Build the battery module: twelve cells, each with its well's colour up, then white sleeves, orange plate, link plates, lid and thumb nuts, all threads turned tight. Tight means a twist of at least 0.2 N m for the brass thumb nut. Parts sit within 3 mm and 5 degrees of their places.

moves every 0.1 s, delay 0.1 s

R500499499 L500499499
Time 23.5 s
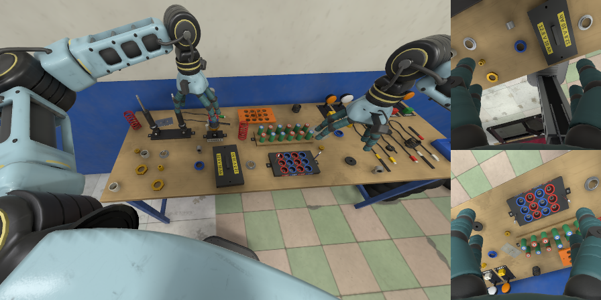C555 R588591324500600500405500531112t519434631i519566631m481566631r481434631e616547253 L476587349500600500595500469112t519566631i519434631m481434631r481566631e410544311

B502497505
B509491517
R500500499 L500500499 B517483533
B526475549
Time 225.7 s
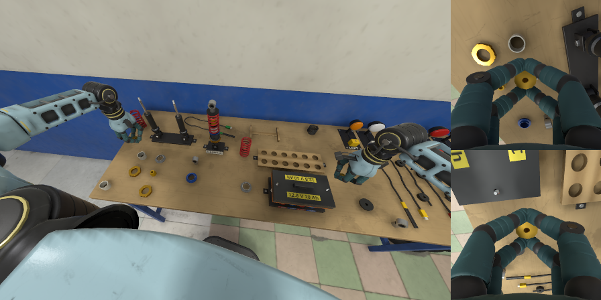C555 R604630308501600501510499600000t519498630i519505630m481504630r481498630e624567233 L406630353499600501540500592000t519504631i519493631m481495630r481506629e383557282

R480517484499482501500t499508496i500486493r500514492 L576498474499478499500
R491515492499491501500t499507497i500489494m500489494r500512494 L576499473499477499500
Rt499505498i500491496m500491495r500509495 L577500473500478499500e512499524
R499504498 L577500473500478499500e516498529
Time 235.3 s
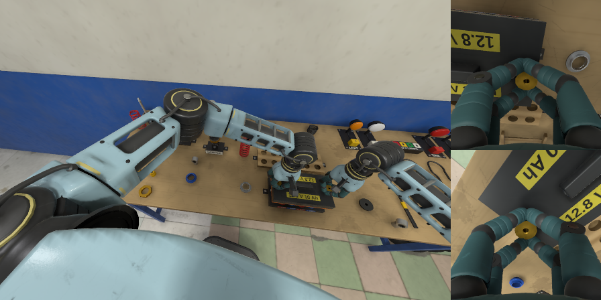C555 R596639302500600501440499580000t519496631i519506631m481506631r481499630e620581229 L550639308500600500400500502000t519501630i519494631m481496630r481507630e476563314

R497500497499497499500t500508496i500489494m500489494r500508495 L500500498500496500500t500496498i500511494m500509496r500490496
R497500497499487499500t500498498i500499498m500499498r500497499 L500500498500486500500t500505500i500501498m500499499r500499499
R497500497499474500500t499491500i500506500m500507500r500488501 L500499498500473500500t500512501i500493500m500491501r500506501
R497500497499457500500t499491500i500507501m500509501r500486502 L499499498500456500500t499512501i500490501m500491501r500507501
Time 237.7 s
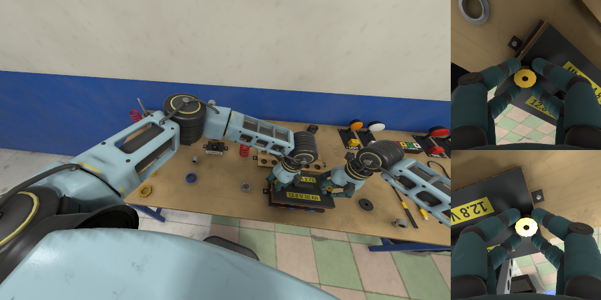C555 R596639302500600500597500477012t518486631i519514631m481514631r481486631e622573231 L550639308500600500575500566012t519515632i519486631m481486631r481514631e475566314

R499499500500426501500 L499500499500426500500
R499499499500426501500 L499500499500426500500e501500499
R499499500500427500500 L499500499500426500500
R499499499500427500500 L499499499500425500500
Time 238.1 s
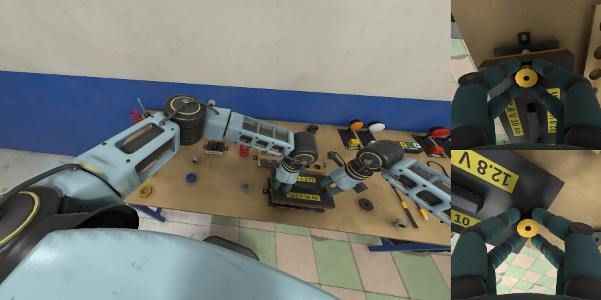C555 R596639302499600500585501552013t518486631i519515631m481514631r481486631e622573231 L550639308500600500507500600012t519515632i519486631m481486631r481514631e476566314

R499500499500426500500 L499499499499425500500
R498500499500426500500 L498499499499425500500t500499499
R499499500500428500500 L498500500499427500500
R499499500500436500500 L498500500500436500500
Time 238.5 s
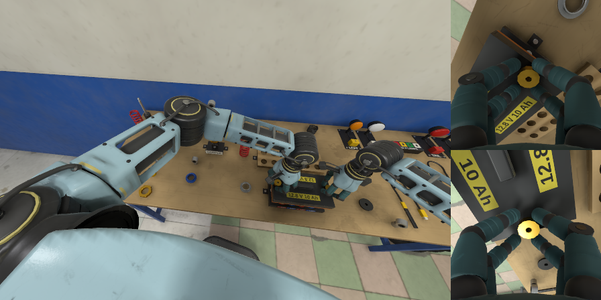C555 R596639302500600500525500597012t518486631i519514631m481514631r481486631e622572231 L550639308500600500434500575011t519514631i519486631m481486631r481514631e475567314

R499499500500448500500 L499500500500447500500
R499499499500465500500 L499499500500465500500
hold
hold
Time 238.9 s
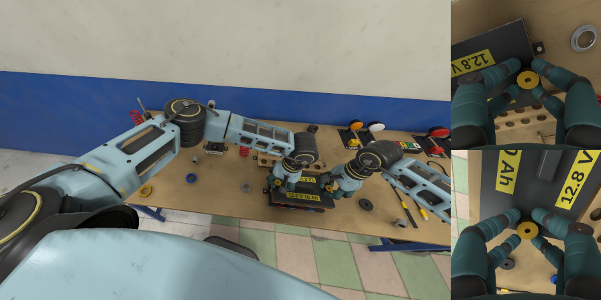C555 R596639302500600500479500598012t518486631i519514631m481514631r481486631e622571231 L550639308500600500408500538011t519514631i519486631m481486631r481514631e475568314

hold
Rm500499500
hold
Rt500505500i500494500r500506500 Lt500496500i500505500m500505500r500495500
R498499500500501500500 L498499499500501500500
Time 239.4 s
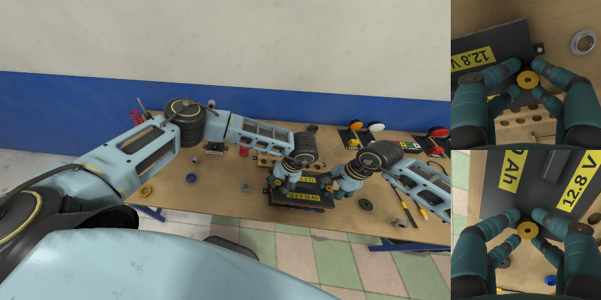C555 R596639302500600500477500597011t518487631i519514631m481514631r481487631e622571231 L550639308500600500407500536010t519513631i519487631m481487631r481513631e475568314

R498499501500502500500t500505500m500500499r500506500 L497499499500502500500t500496500i500505500r500495500
R499498501500506500500t500505500i500494500m500500499r500506500 L497499499500505500500t500496500i500505500m500505500r500495500
R499498500500510500500t500505500i500495500m500501500r500503500 L498500499500510500500t500496500i500505500m500505500r500494500
R499499499500521500500t500501499i500497498m500498499r500504498 L498500499500521500500t500496500m500505500
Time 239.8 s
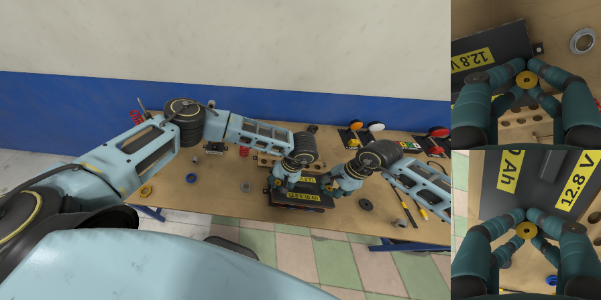C555 R596639302500600499480501598000t518493631i519508631m481514631r481491632e622571232 L550639308500600500408500539000t519509631i519492631m481492631r481509632e475568314

R499499499500533500500t500506497i500490495m500489497r500512495 L499500499500534500500t500499499i500503499m500503499r500496498
R499499499500549500500t500503498i500494497m500493498r500508497 L499499499500550500500t500495498i500508496m500508496r500491495
R498499500500562500500t500503499m500495499 L499499499500563499500t500490495i500517492m500515492r500483491
R498499500500571499500t500505498i500492497m500494498r500507497 L499499499500571499500t500486493i500521488m500520489r500478488
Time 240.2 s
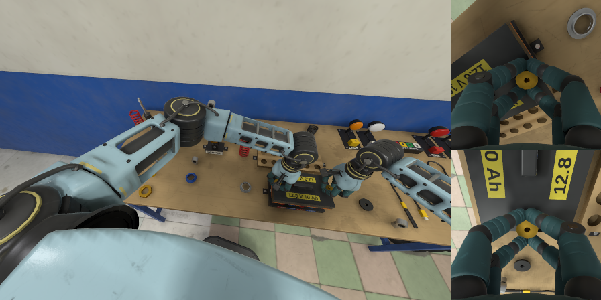C555 R596639302499600499524501597000t518494630i519506631m481510630r481496630e622572231 L550639308500600500434500575000t519506630i519495631m481495630r481507631e475567314

R498499500500576499500t500511495i500484492m500486494r500514492e499502502 L498499499500576499500t500486493i500522487m500521488r500476487
R498499499500577499500t500515493i500478488m500480490r500520488 L498499499501578500500
R499499499500578500500 L499499500501579500500
R499499499500578500500 L499499499501579500500
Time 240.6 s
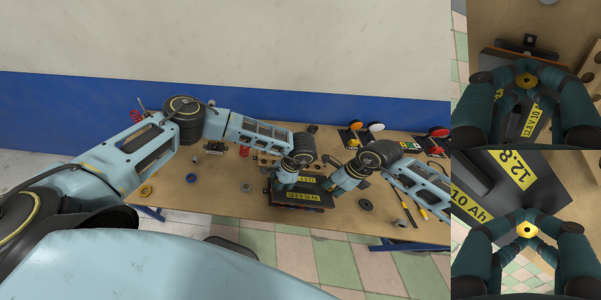C555 R596639302500600499581501559000t518495630i519505631m481508630r481498630e622573231 L550639308500600500498500600000t519504629i519496630m481496630r481506631e475567315

R499499499500578500500 L499499499500579500500
R499499499500578499500 L499499499500579500500
R499499498500578499500 L500499499500579500500
R499499498500578499500 L500499499500579499500
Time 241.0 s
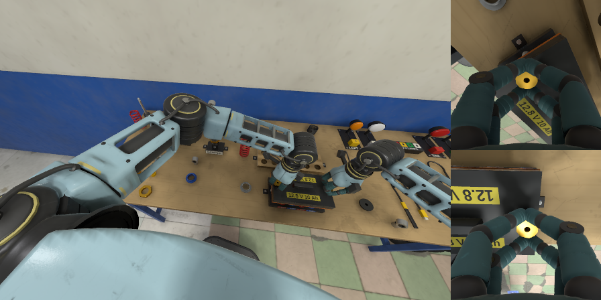C555 R596639302499600500596501471000t518495630i519505631m481508629r481498630e622574230 L550639308500600500579500561000t519504629i519496630m481496630r481506631e476565314

R499499498500578500500 L500499499500579499500
R498499498500579500500 L499499499500579499500r500479488
R498499498500579500500e499503500 L499499499500579500500
R498499498500578500500 L499499499500578500500
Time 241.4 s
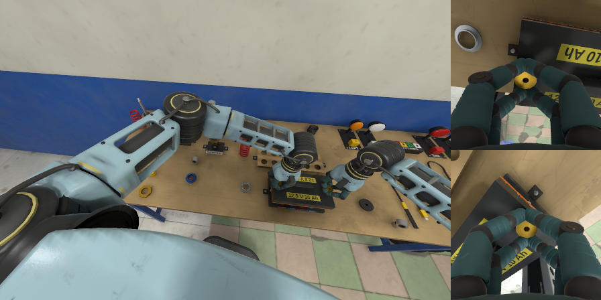C555 R596639302499600500544501410000t519494631i519505631m481508629r481498630e622575230 L550639308500600500599500483000t519503629i519495631m481498629r481504631e476565314

R498499498500578499500 L499499499500579500500m500518489
R498499498500578499500 L499499499500579499500
R498499498500578499500 L499499499500579499500
R498499498500578500500 L499499499500579499500
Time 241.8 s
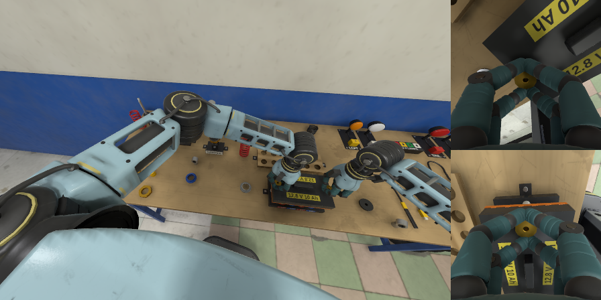C555 R596639302500600501464501407000t519494631i519505631m481506629r481499629e621577230 L550639308500600500554500416000t519502629i519495631m481498629r481504631e476564314

R498499498500578500500 L499499499500579500500
R498499498500578500500 L499499499500579500500
R498499498500578500500 L499499499500579500500
R498499498500578500500e498504502 L499499498500579500500r500479487
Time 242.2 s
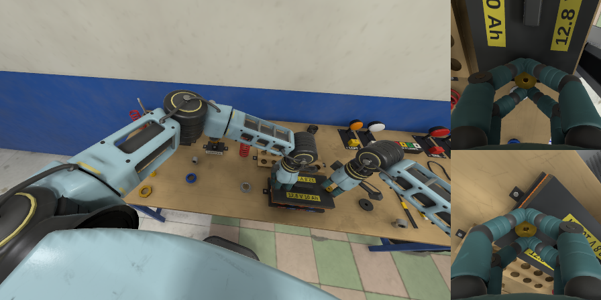C555 R596639302501600500407501462000t519494631i519505631m481506629r481499629e620579229 L550639308499600500474500403000t519502629i519495631m481498629r481505631e476563314

R498499498500578500500 L499499498500579499500
R497499498500578500500 L499499498500579499500
R497499498500577500500 L499499498500577500500
R497499498500567500500 L499499498500567500500
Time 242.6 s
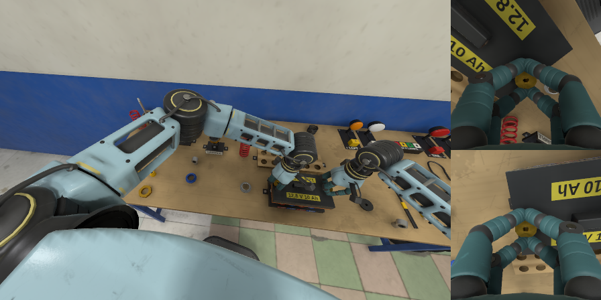C555 R596639302501600500409501542000t519494631i519505631m481506629r481499629e620580229 L550639308500600500412500453000t519503629i519495631m481498629r481505631e476563314

R497499498500555500500 L499499498500554500500
R497499498500536500500 L499499498500536500500
hold
hold
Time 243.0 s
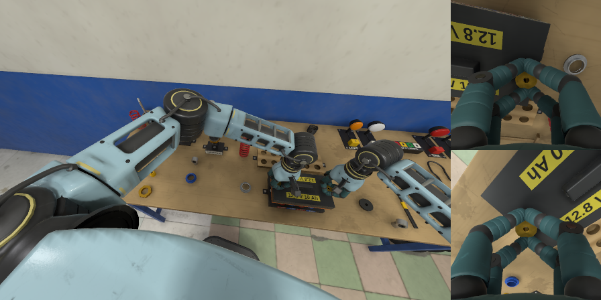C555 R596639302501600499437501578000t519494631i519505631m481506629r481499629e619581229 L550639308500600500400500497000t519502629i519495631m481498629r481505631e476563314

hold
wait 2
R498499499500500500500
Lm500517490
hold
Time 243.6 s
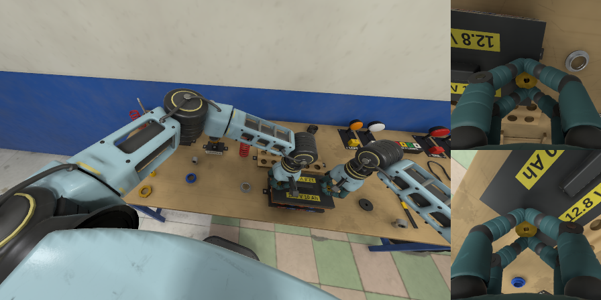C555 R596639302500600499441501581000t519494631i519505631m481506629r481499629e619581229 L550639308499600500400499501000t519503629i519495631m481499629r481506631e476563314

hold
R499499499500500500500
hold
Rm500484491r500517489 Lt500491495m500516490
Rt500513492i500480487m500485491r500516489 Li500520487r500479487
Rr500515489 Lt500492495m500515490r500480487
R498499499500499500500t500510494i500484490m500489493r500511492 Lt499495496i500516490m500511492r500484489
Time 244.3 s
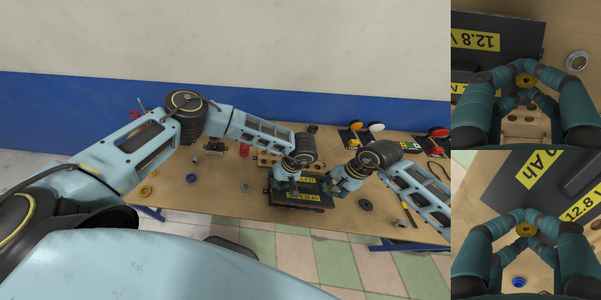C555 R596639302500600499441501581000t519494630i519505630m481506629r481500629e619581230 L550639308499600500400499501000t519503629i519495631m481499629r481506631e476563314

R497499499501497500500t500501498i500496496m500498498r500499498 L498499498500498500500t499503499i500504496m500499497r500496495
R497498498501490500500t500491501i500509500m500509502r500486502 L498499498500490500500t499512502i500490501m500487502r500509500
R497498498501479500500t500489501i500513501m500513503r500482503 L498498498500479499500t500515503i500485502m500483503r500514502
R497498498500463500500m500515504r500481504 L498498498500463499500t500515503i500483503m500482503r500516503
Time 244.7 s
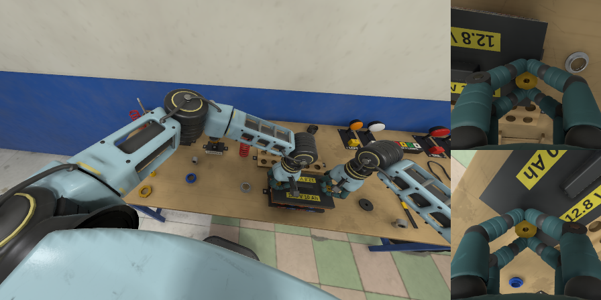C555 R596639302500600500435500576007t519487630i519510630m481512629r481491629e619581229 L550639307499600500400499494006t519513630i519490630m481490629r481511630e476563314

R498499499500448500500t500496501i500507502m500508502r500487503 L499499499500448500500t500506501i500491501m500490502r500510502
R499500500500437500500i500502500m500502500r500495501 L499500500500436500500t500500501i500498500m500497500r500502500
R500500500500431500500t500501500i500499500m500498500r500502500 L499500501500430500500t500497500m500502500r500498500
R499499499500428500500m500497500 L499499500500427500500t500497500i500502500m500503500r500497500
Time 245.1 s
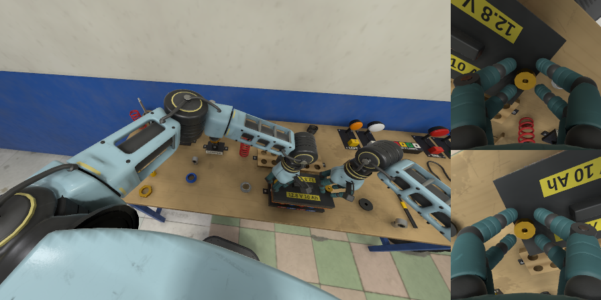C555 R596639302500600500404500527017t519483631i519517631m481518631r481480632e620580230 L550639308500600500421500439020t519518631i519482631m481481631r481519631e476563314

R499499499500426499500t500502500r500504500 L499499499500426500500i500502500m500503500r500497500
R498499499500426499500i500499500m500498500r500503500 L498499499500426500500t500498500i500502500
R499499499500426500500i500499500 L498499499500426500500i500502500m500502500r500498500
R499499500500426500500m500499500r500502500 L498500500500425500500
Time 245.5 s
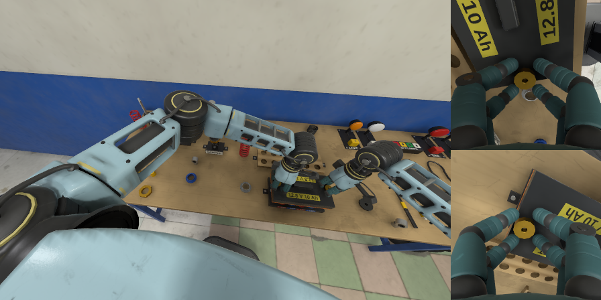C555 R596639302500600500412501452014t519485631i519515631m481516631r481484631e621578230 L550639308500600500486500401015t519515631i519484631m481484631r481516631e476564315

R499499499500426500500m500499500 L499500500500425500500
R499499499500426500500i500499500m500499500 L499500500500425500500i500501500
R499499499500426500500t500501500m500498500r500501500 L499499499500426500500t500499500i500501500m500501501r500499500
R499499499500426500500m500499500 L498499499500426500500i500501500
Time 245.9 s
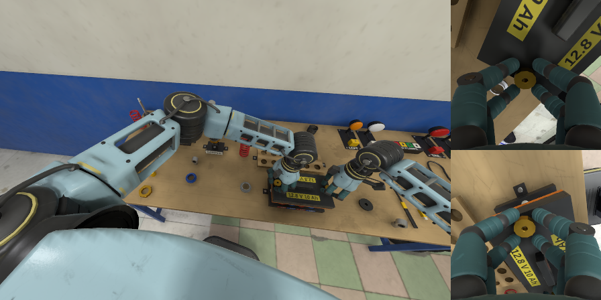C555 R596639302500600500472500404013t519485631i519515631m481515631r481485631e621577230 L550639308500600499560500420013t519515631i519485631m481485631r481515631e476565314

R499499500500426500500 L498499499500426500500
R499499500500426500500 L499499499500425500500m500501500
R499500499500426500500 L499499499500425500500
R499499499500426500500 L499499499500425500500
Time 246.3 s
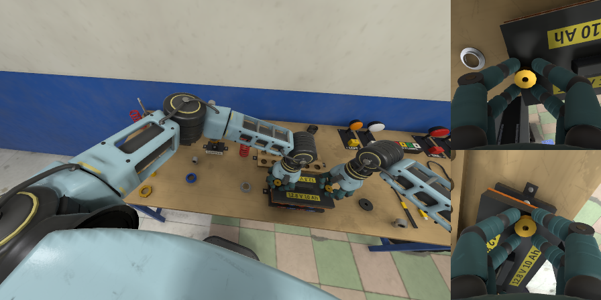C555 R596639302500600500547500412012t519486631i519514631m481514631r481486631e621576230 L550639308500600500599500486012t519514631i519486631m481486631r481514631e475565315

R499499499501426500500 L499500499500425500500
R498499499500426500500e502493502 L499500499500426500500
R498499499500426500500 L499500500500426500500
R499499500500426500500 L498499500500426500500
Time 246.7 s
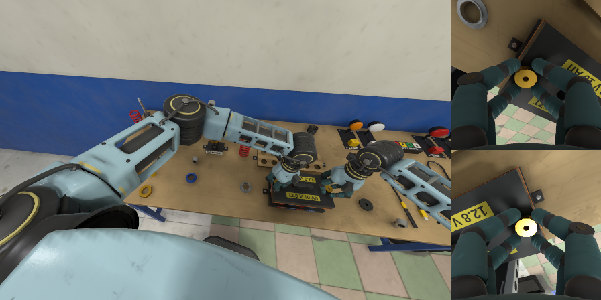C555 R596639302500600500592500461012t519486631i519514631m481514631r481486631e622575231 L550639308500600500585500552012t519514631i519486631m481486631r481514631e475566315

R499499499500426500500 L498499499500425500500
R499499500500426500500 L498499499500425500500
R499499499500426500500 L499500499500425500500
R499499499500426500500 L499500499500426500500
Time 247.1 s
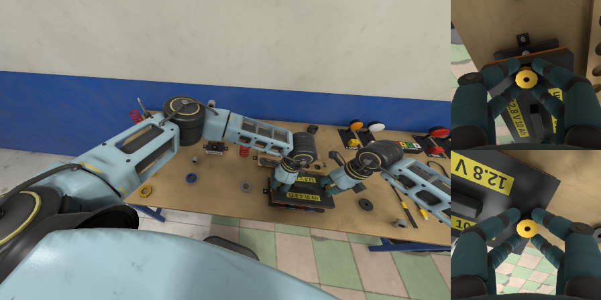C555 R596639302500600500589500546012t519486631i519514631m481514631r481486631e622573231 L550639308500600500514500599012t519514631i519486631m481486631r481514631e475568314

R499499500500426500500 L499499499500426500500e501501499
R499500499500426500500 L499499499499426500500
R499499499500426500500 L499499499499425500500
R499499499500432500500 L499499500500431500500
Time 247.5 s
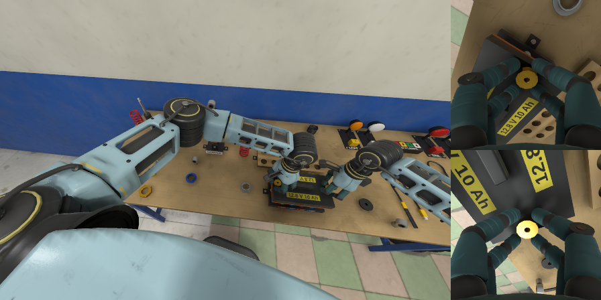C555 R596639302500600500531500595012t519486631i519514631m481514631r481486631e622572231 L550639308500600500440500580012t519514631i519486631m481486631r481514631e475568314

R499499500500442500500 L499500500500441500500
R498499499499458500500 L498500500500458500500
R498499499499475500500
hold
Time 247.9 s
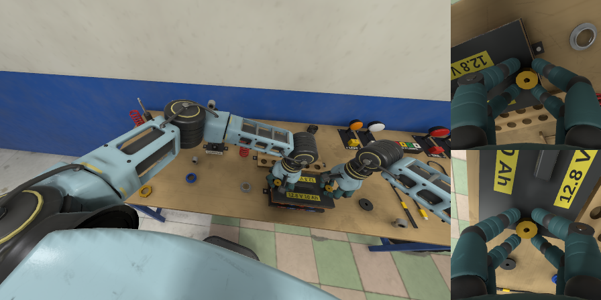C555 R596639302500600499480501598012t519486631i519514631m481514631r481486631e622571232 L550639308500600500408500540012t519514631i519486631m481486631r481514631e475569314

R499499500 L499499499
hold
L499499499500499500500
hold
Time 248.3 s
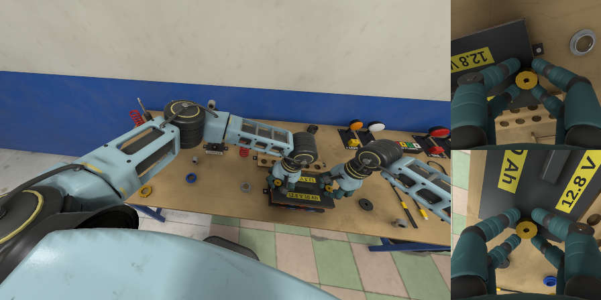C555 R596639302500600499476501597012t519486631i519514631m481514631r481486631e622571232 L550639308500600500407500537012t519514631i519486631m481486631r481514631e475569314

hold
Rt500501500m500499500r500502500 Lt500499500i500501500m500502500r500498500
R499499499501501500500t500505500i500496500m500495500r500506500 L499499499500501500500t500495500i500505500m500506500r500494500
R499499499501502500500t500505500 L498499499500503500500
R499500499500506500500t500505500i500496500m500495500r500506500 L498499500500506500500t500495500i500505500m500506500r500494500
